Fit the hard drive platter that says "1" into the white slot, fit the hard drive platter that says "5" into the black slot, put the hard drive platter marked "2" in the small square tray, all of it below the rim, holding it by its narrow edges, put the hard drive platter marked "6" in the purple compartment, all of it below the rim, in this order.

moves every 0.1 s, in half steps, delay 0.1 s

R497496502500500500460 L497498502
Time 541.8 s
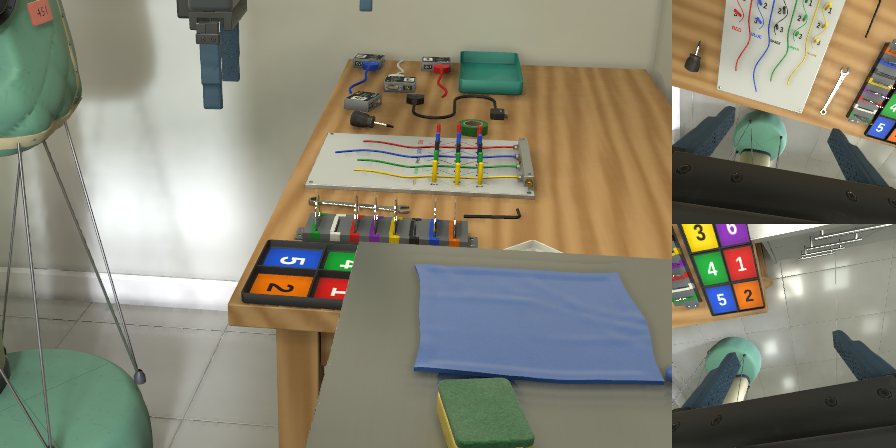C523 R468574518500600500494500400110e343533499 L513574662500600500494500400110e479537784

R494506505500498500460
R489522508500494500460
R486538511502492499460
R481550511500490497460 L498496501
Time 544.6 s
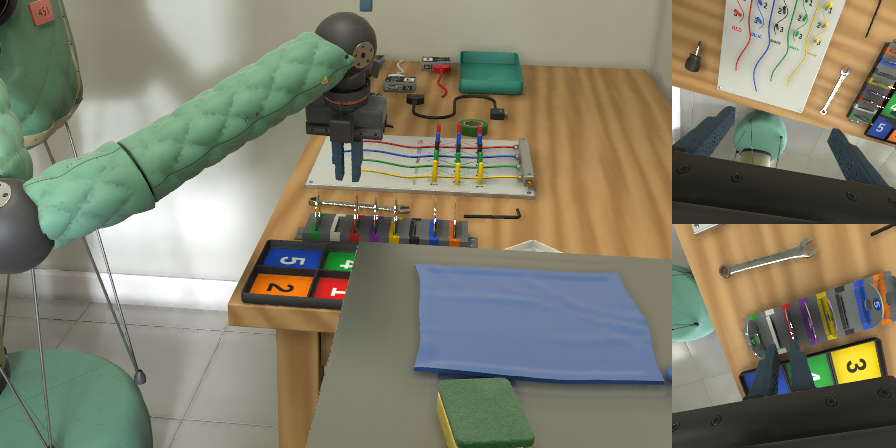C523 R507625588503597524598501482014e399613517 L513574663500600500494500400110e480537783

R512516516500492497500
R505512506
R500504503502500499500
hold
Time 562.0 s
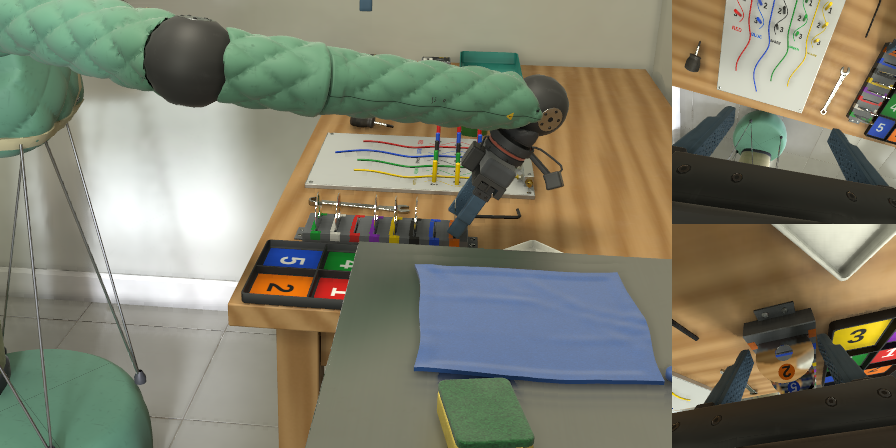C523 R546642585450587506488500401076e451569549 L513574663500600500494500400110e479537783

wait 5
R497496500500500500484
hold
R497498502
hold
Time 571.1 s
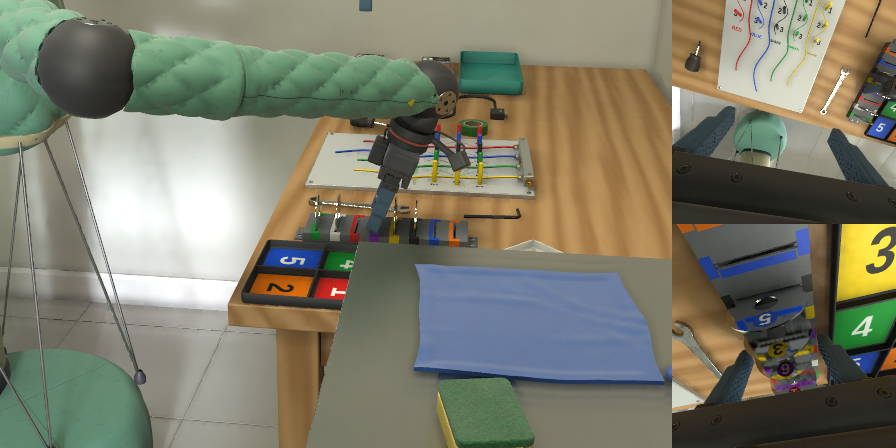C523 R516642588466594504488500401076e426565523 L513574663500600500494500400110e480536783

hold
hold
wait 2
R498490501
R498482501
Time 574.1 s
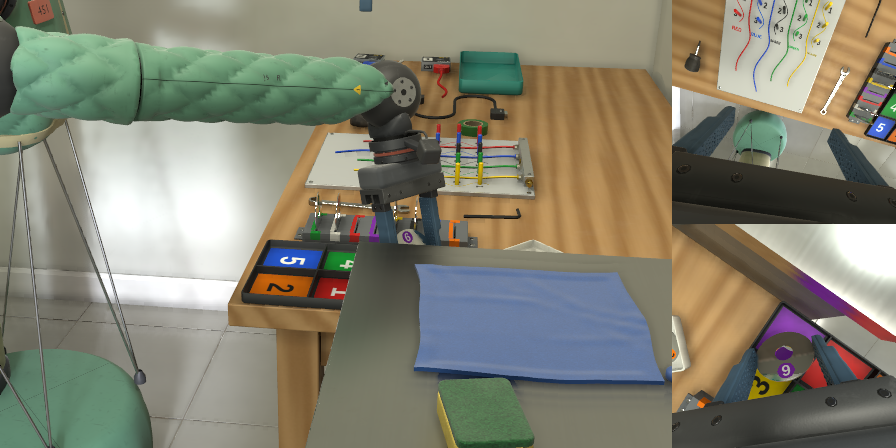C523 R528636538519595475422499437064e400562507 L513574663500600500494500400110e480536784

R499512496
R498502501499500498500
hold
hold
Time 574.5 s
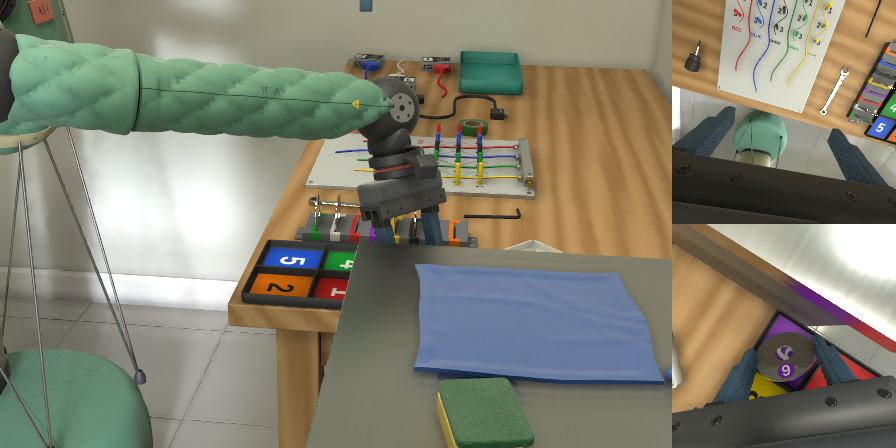C523 R528639535521594473421500439064e399563507 L513574662500600500494500400110e480536784

hold
hold
R500508503e519500509 Le503508488
R500518503
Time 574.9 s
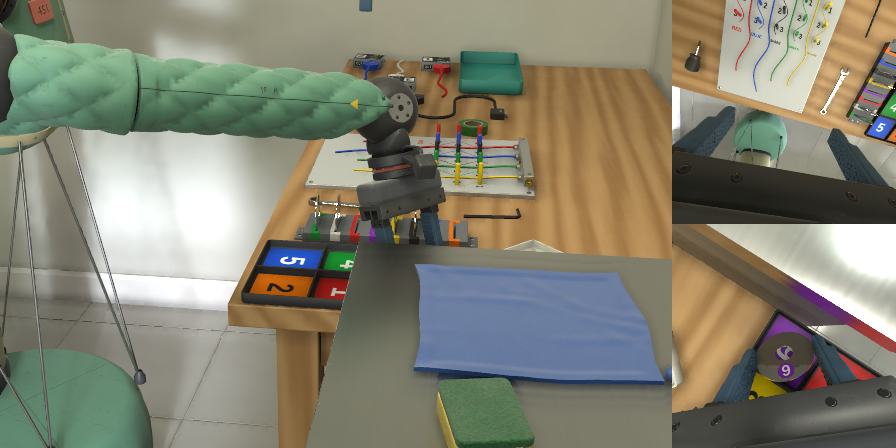C523 R528640535521594473421500439064e399563507 L513574662500600500494500400110e480536784

R498518501
R496516501
R495512504
R495506506
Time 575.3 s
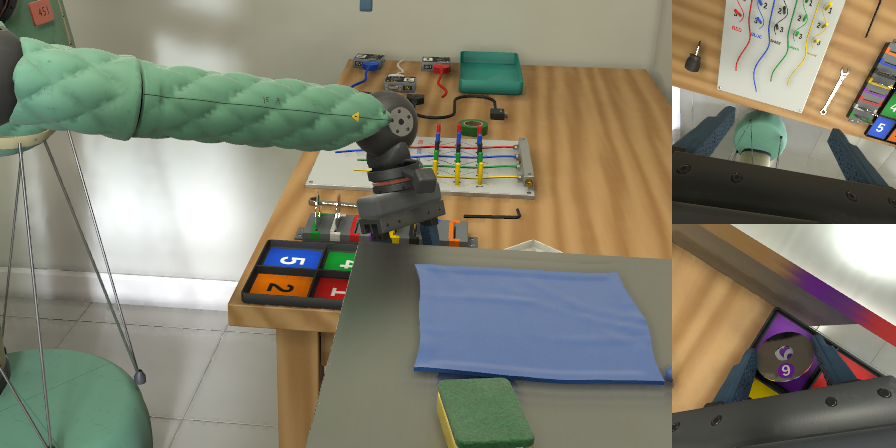C523 R528644536521594473421500439064e400564507 L513574662500600500494500400110e479536784

R495504506
R493506508
R493508508
R495508506
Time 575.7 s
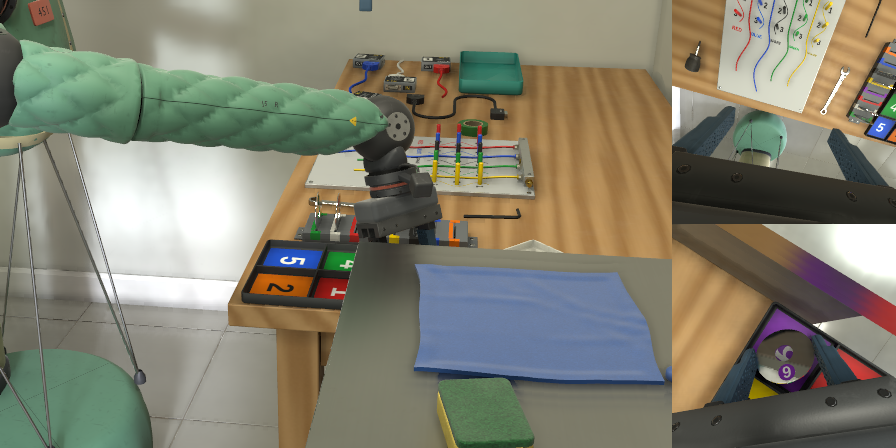C523 R527646537521594473421500439064e400564507 L513574663500600500494500400110e479536784

R496506505
R496504505
hold
hold
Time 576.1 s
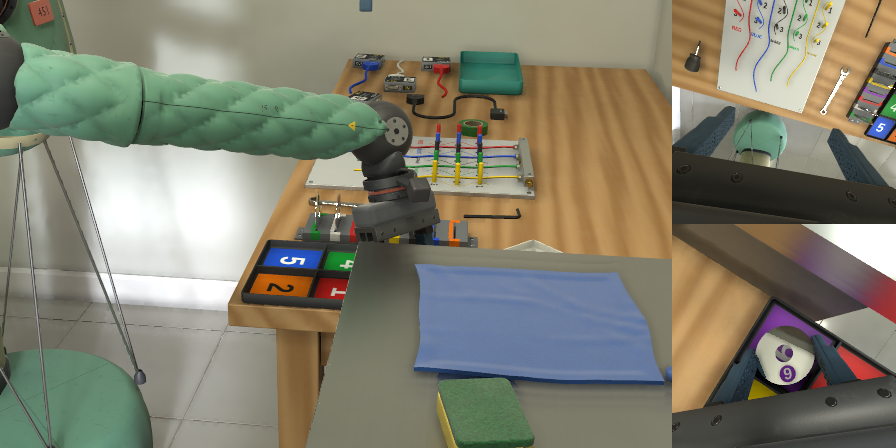C523 R527648537521594473421500439064e400565507 L513574662500600500494500400110e479536783

hold
R498496501500500500510
R498496501500500500505
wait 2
R497488502
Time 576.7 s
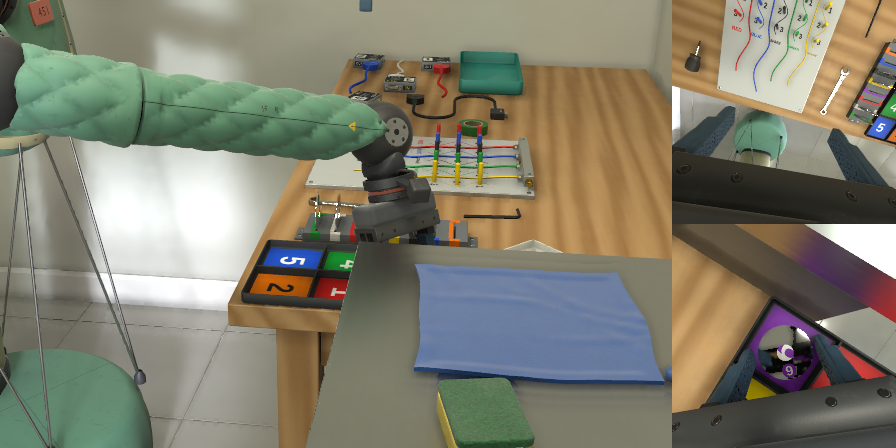C523 R527648537521594473421500439069e400565507 L513574663500600500494500400110e479536784

R497472502
R498456501
R498444501
R494430502e505480504 Le505508486
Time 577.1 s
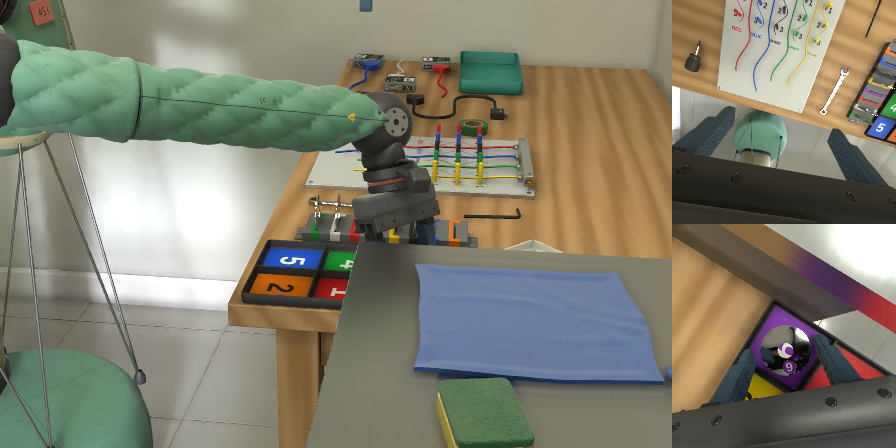C523 R527643537521594473421500439069e399564507 L513574662500600500494500400110e479536784

R485416504e497474500
R476412505
R468424504
R467436502
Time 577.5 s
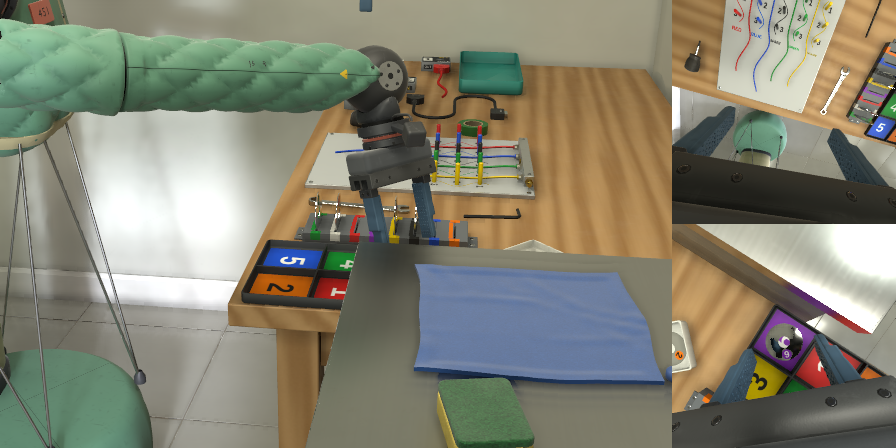C523 R524628538521594473421500439069e395559505 L513574663500600500494500400110e479536784

R470450503
R475464503
R484476505
R491486504
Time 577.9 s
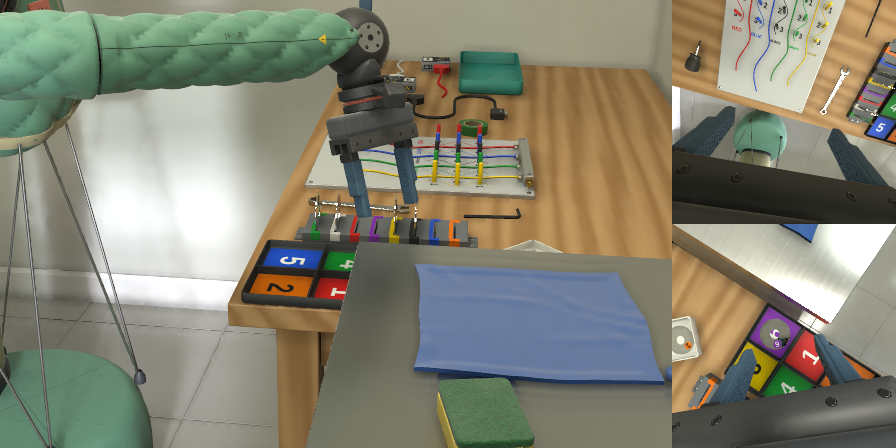C523 R518617538521594473421500439069e389558503 L513574662500600500494500400110e479536784

hold
hold
hold
hold
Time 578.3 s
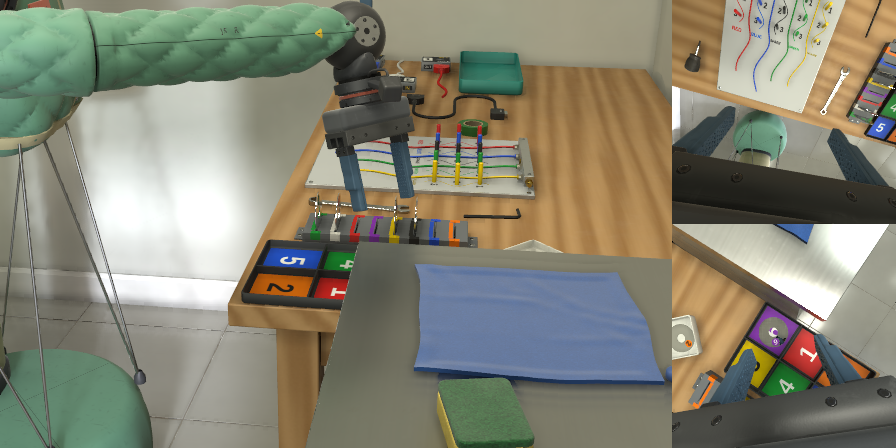C523 R517616538521594473421500439069e388557503 L513574662500600500494500400110e479536783

hold
hold
hold
R498496501
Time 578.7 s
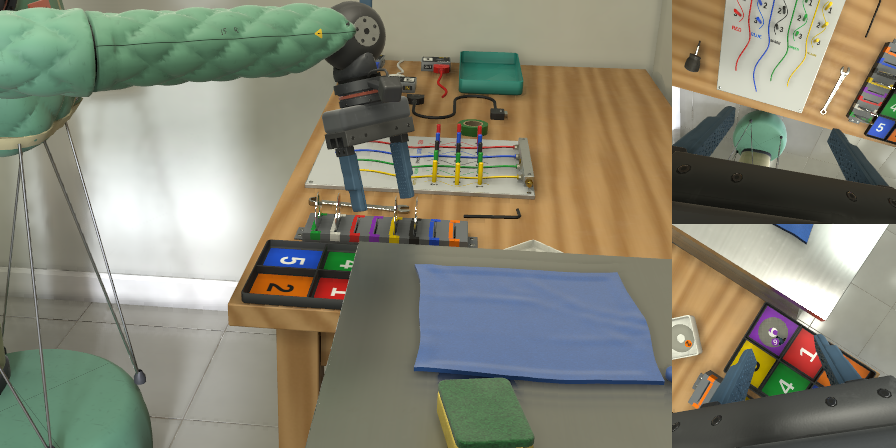C523 R517616538521594473421500439069e388557503 L513574662500600500494500400110e479536783

hold
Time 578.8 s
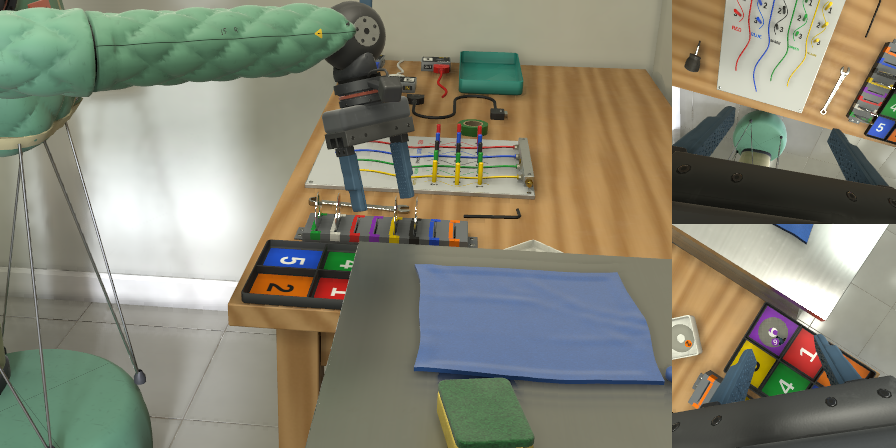C523 R517616538521594473421500439069e388557503 L513574662500600500494500400110e479536783

hold
R497496502
done
